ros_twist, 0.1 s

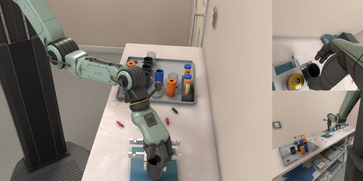R 790 185 147, 0 -2 -100, 100 -3 1, 62, tips 19 15 149, 31 97 150, 9 97 150, -13 49 79. Base. Camera 1317 -233 883, -68 44 -58, 54 84 0

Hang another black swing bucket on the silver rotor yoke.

twist: {linear: {x: -0.115, y: 0.066, z: 0.169}, angular: {x: 0.04, y: 0.06, z: 0.32}}
gripper: {position: 0.062}
thumb: {thumb_x: 0.000, thumb_y: 0.000, thumb_z: 0.000}
index: {index_x: 0.000, index_y: 0.000, index_z: 0.000}
middle: {middle_x: 0.000, middle_y: 0.000, middle_z: 0.000}
ring: {ring_x: 0.000, ring_y: 0.000, ring_z: 0.000}
cmd_vel: {linear: {x: 0.000, y: 0.000}, angular: {z: 0.00}}
